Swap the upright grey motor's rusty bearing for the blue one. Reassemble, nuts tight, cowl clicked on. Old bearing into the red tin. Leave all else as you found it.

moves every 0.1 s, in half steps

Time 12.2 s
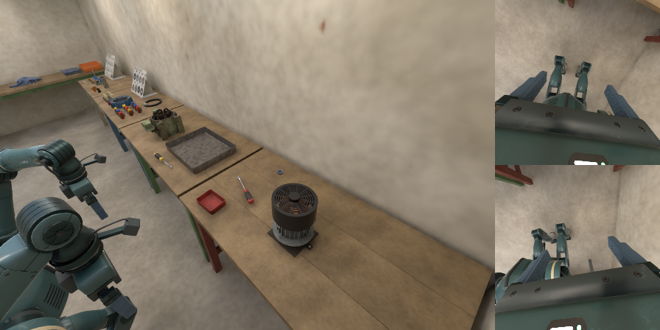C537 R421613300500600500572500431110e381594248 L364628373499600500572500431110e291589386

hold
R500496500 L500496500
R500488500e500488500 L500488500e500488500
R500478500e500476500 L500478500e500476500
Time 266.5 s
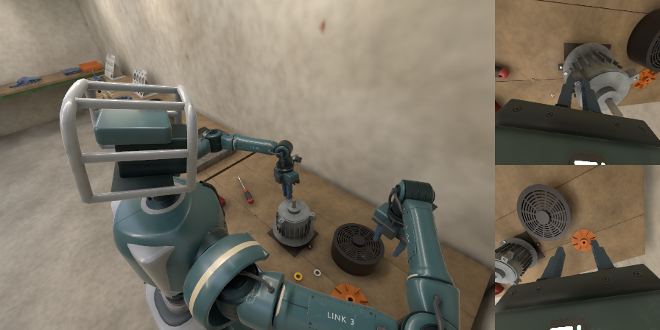C537 R585656342500600500551500414050e555612274 L524677418504598480549481415018e450620452

L500500500
L500498500
L500488500
L494476498502498501500
L471460491503496503500
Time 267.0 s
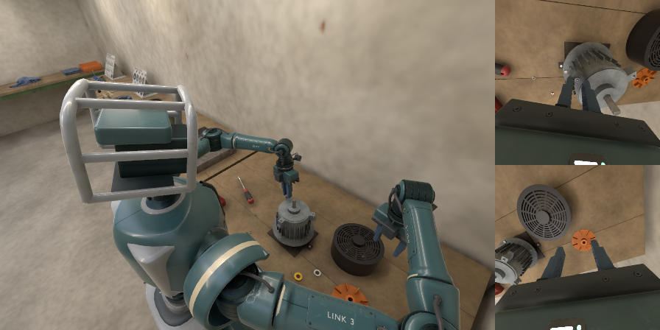C537 R585656342500600500551500414050e555612274 L523674417504598481550481416018e450619452

L440450481506496502500e465466523
L407456471506494502500e445468532
L385476463507492504500e432478534
L378512462509490505500e434496528
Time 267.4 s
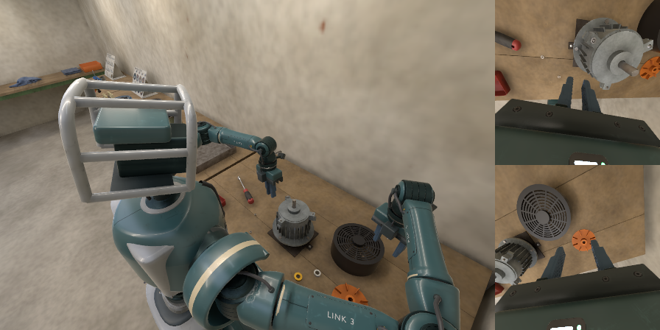C537 R585656342500600500551500414050e555611274 L503667411503599486554486417018e440613458

L383544465512490505500
L401580469509490505500
L423606477509490505500
L446624486509492505500
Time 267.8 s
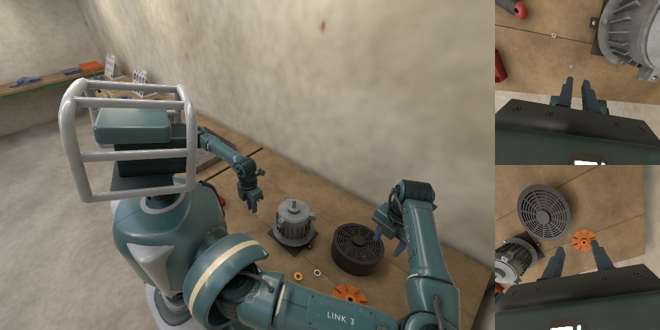C537 R585656342500600500551500414050e555611274 L484684406501600494561494421018e431619461

L464628490509492502500
L481624495507492501500
L491608498506494502500
L497570500504496501500
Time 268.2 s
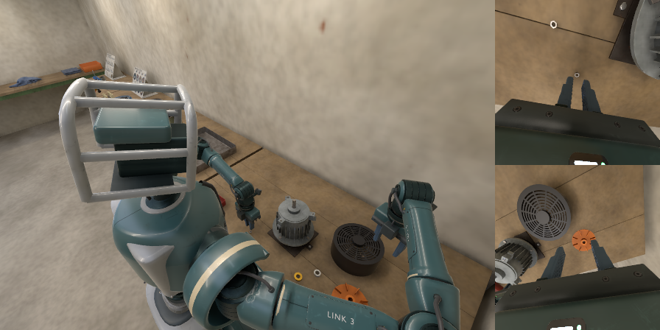C537 R585656342500600500551500414050e555611274 L480709405500600499564499423018e431632458

L500532500
L500514500
L500510500
L500506500
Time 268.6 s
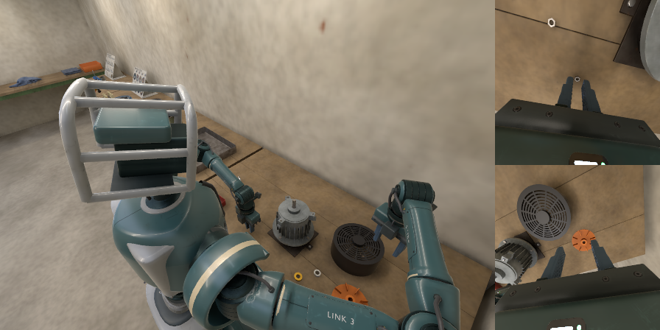C537 R585656342500600500551500414050e555611274 L480712405500600500565500424018e431634458

hold
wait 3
L500508500
L498516499
L498520499
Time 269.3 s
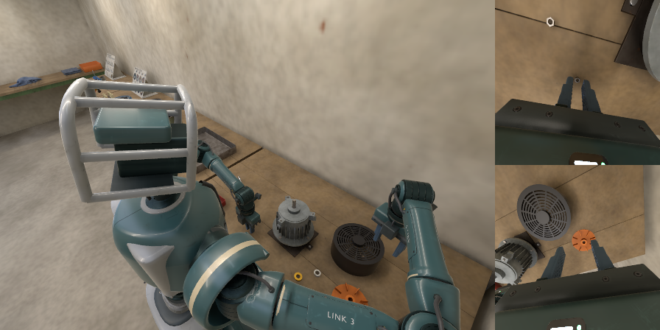C537 R585656342500600500551500414050e555611274 L480713405500600500565499424018e431635457

L500518500
L502514501
L500510500500498500500
L500506500
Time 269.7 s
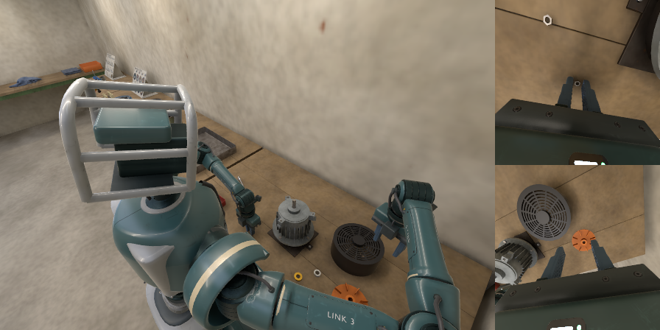C537 R585656342500600500551500414050e555611274 L480717405500600500565500424018e431637457

hold
hold
hold
hold
L500500500500500500482
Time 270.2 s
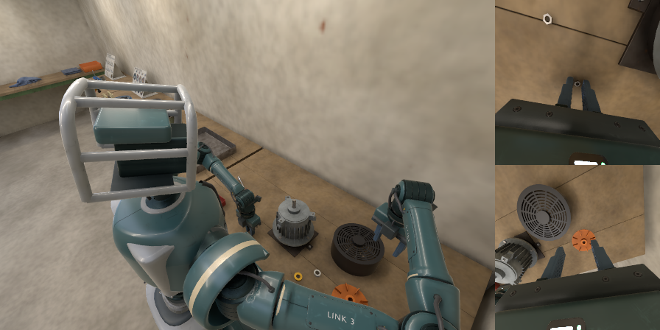C537 R585656342500600500551500414050e555611274 L480717404500600500565500424018e431637457

hold
hold
hold
L500494500
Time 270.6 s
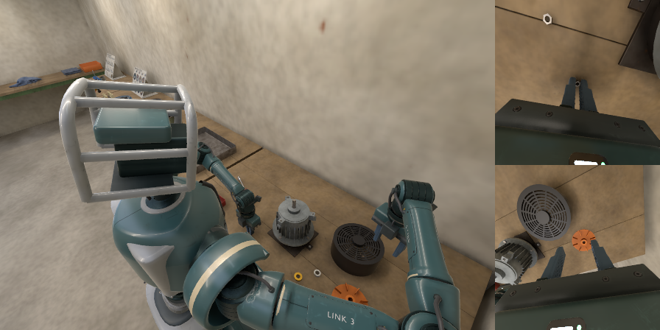C537 R585656342500600500551500414050e555611274 L480717405500600500565500424009e431637457

L500482500
L500468500500486500500e502480507
L500458500500460500500e496484507
L501450498499438502500e495488506
